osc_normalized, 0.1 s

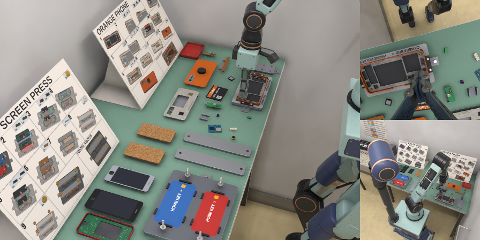R 412 -111 38, 2 0 -100, -1 100 0, 0. Base. Camera 233 1107 933, 24 -73 -64, -95 -33 2

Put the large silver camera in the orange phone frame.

[0.000, 0.000, 0.049, -0.001, -0.002, -0.014, 0.83, 0.000, 0.000, 0.000]
